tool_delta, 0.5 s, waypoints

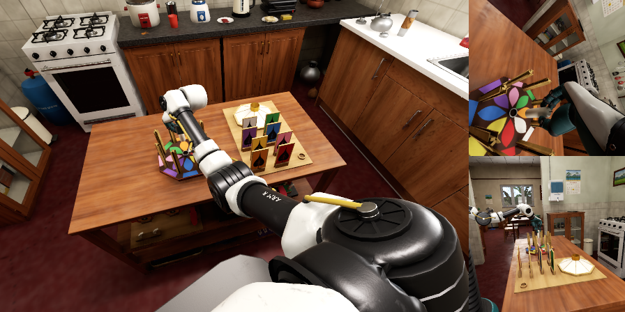R -216 565 608, 7 95 30, -98 1 22, 15, tips 16 30 124, 24 61 126, 6 58 126, -10 43 56, -22 42 51. Base. Head -35 50. Camera 1542, 0 77 64, 100 0 0

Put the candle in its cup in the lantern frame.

R523503571501499500486t501513496i499490497m500495497r500499500l500500500 B500500500
